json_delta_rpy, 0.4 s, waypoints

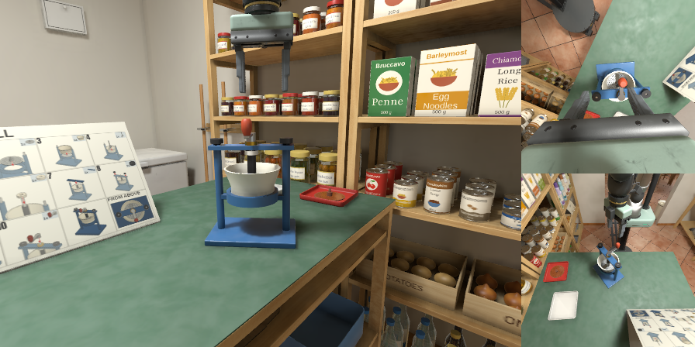R 530 -212 335, 0 0 -100, 81 58 0, 70. Base. Camera 166 212 292, 65 -73 -22, -75 -66 -2

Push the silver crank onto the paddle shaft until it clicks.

{"done": true}
